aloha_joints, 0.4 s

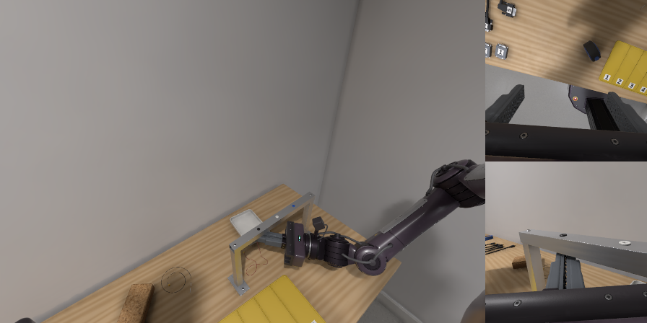R joints 20 52 -82 98 50 11 48, 497 -117 153, 84 53 8, 53 -85 0, 1. L joints -23 129 27 116 -71 31 138, 424 320 344, 0 0 -100, 0 -100 0, 110. Torso joints 811. Base. Camera 245 194 671, 59 -60 -55, -73 -68 -4
[-0.399, 2.254, 0.472, 2.019, -1.247, 0.540, 2.407, 1.00, 0.354, 0.907, -1.438, 1.718, 0.868, 0.198, 0.832, 0.01, 0.811, 0.000, 0.000, 0.000]

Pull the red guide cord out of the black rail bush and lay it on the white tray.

[-0.405, 2.257, 0.472, 2.013, -1.245, 0.541, 2.405, 1.00, 0.356, 0.885, -1.434, 1.693, 0.866, 0.204, 0.835, 0.00, 0.811, 0.000, 0.000, 0.000]
